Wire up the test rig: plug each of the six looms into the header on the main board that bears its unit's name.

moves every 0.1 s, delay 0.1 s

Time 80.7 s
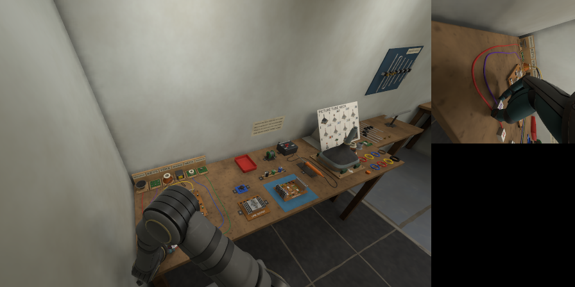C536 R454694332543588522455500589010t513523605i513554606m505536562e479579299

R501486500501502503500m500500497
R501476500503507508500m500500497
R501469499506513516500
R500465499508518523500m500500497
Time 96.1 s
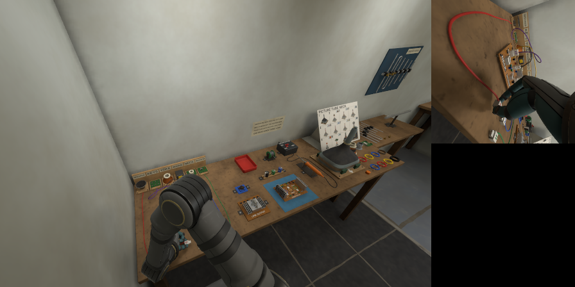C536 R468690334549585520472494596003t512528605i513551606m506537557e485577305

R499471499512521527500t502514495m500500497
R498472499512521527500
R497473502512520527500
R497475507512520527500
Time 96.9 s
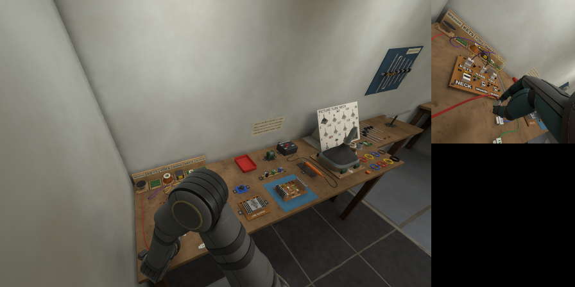C536 R465673337505595531526468591003t512529605i513551606m506537553e493567299

R500494526512520527500
R500496527512520527500
R500498527512520527500
R500501527512521527500
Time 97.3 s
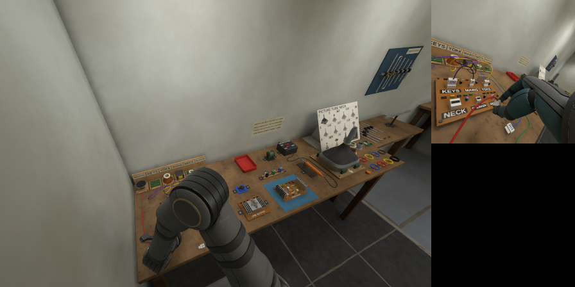C536 R464671345486589544555469578003t512529605i513551606m506538553e492568300

R501504526512521527500
R502508525512520527500
R502513523512520527500
R502518520512520528500
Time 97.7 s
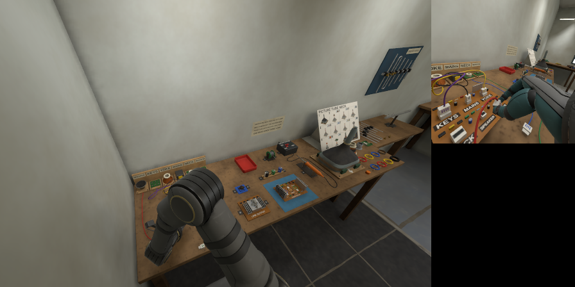C536 R464671353474576560578480559003t512529605i513551606m506538553e490572304

R502523516510518524500
R502529512507513517500
R502527508504507510500
R501520504
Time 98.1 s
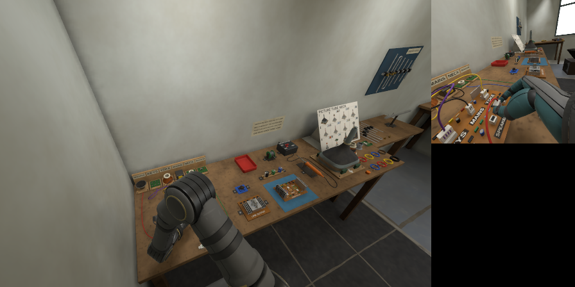C536 R464677359469560574591497540003t512529605i513551606m506538553e486580309

R501510502
hold
hold
hold
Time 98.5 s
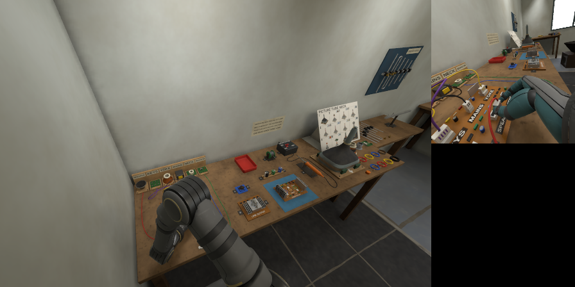C536 R464682361469558576593500538003t512529605i513551606m506538553e483585311

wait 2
R498501505501503500500
R496504509501505499500
R495507512502506499500
R495509512502506499500
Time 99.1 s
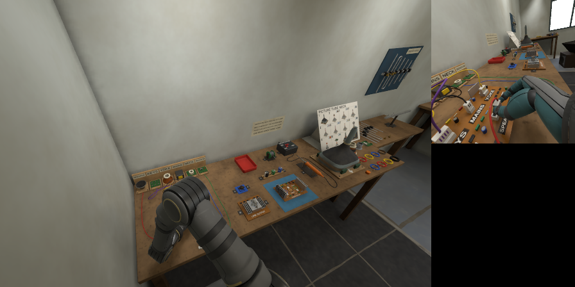C536 R463683362471557577594500535003t512529605i513551606m506538553e483586312

R497509509
R499507505
R500504502
R501502501498500499500
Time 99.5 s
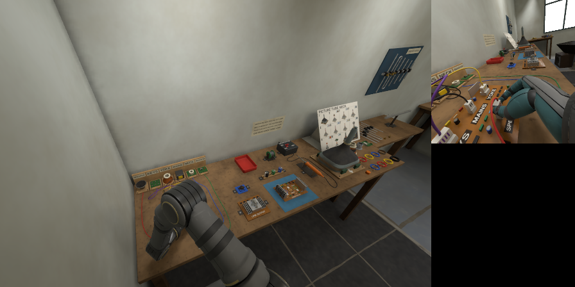C536 R462686365475556579595498531003t512529605i513551606m506538553e481591313

R500501501492500497500
R500499502485500494500
R500498502479500492500
R500498502476500491500
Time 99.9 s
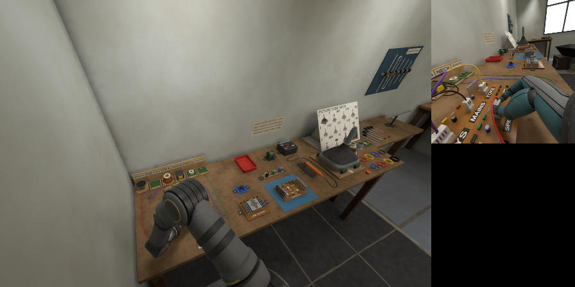C536 R462686365477564574595498531003t513529605i513551606m506538553e482590314

R500498503475500490500
R499498503475499490500
R499498503475499490500
R499498503475499490500
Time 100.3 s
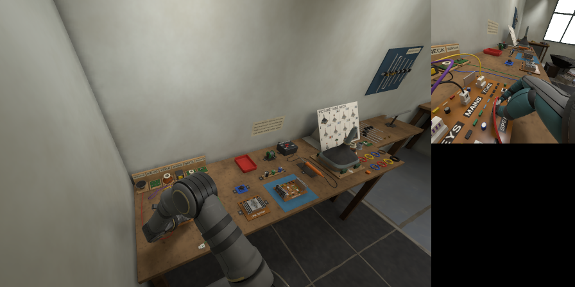C536 R462686365485583555595496532003t514529605i513551606m506538553e487586316

R499499502475500490500
R500499502477500491500
R500501502483500493500
R500502501
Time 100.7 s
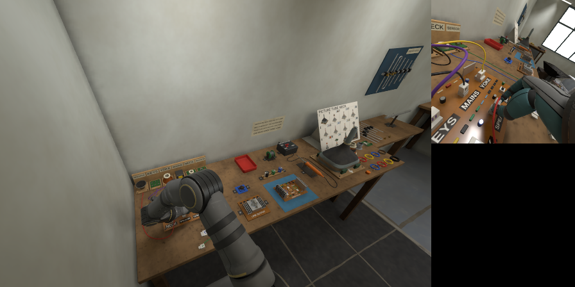C536 R462686365495595531594494534003t514529605i513551606m506538553e491587319

hold
hold
R501502500
hold
